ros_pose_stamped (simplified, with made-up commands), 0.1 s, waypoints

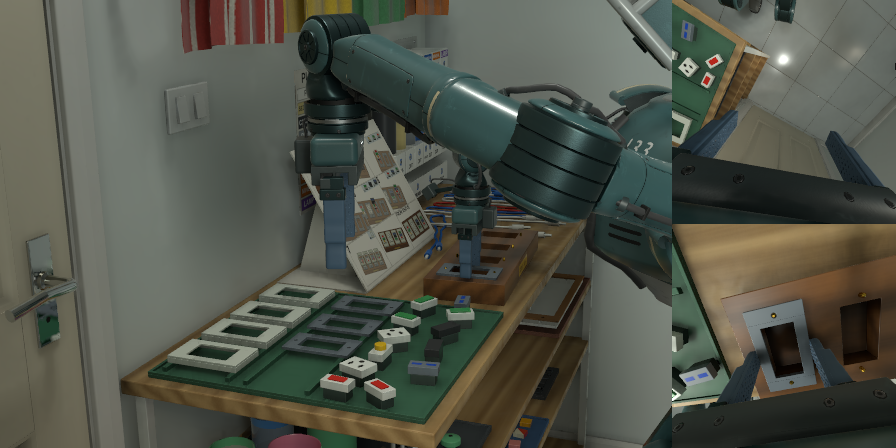R 288 -492 874, 1 0 -100, -27 -96 0, 63. L 462 207 1122, 0 0 -100, 0 100 0, 110. Base. Camera 373 1166 1396, 9 -96 -26, -100 -9 -3
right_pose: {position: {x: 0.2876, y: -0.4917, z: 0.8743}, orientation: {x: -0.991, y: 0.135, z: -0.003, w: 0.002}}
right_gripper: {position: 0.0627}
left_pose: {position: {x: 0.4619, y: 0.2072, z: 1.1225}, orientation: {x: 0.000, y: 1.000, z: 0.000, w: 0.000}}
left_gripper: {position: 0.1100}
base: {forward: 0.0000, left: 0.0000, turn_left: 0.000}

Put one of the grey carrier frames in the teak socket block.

right_pose: {position: {x: 0.2876, y: -0.4917, z: 0.8735}, orientation: {x: -0.991, y: 0.135, z: -0.004, w: 0.002}}
right_gripper: {position: 0.0757}
left_pose: {position: {x: 0.4619, y: 0.2067, z: 1.1217}, orientation: {x: 0.000, y: 1.000, z: 0.000, w: 0.000}}
base: {forward: -0.0004, left: 0.0002, turn_left: 0.000}
